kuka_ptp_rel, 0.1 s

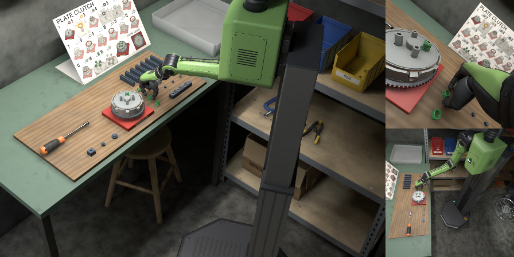R joints -3 16 86 -50 27, 464 -301 888, -1 0 -100, 93 -37 0, 15, tips 15 25 124, 15 68 125, 6 43 74, -10 40 66. Torso joints 928. Base. Camera -66 1321 2317, 15 -71 -69, -97 -24 4

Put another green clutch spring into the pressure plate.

GRIP(15.6)
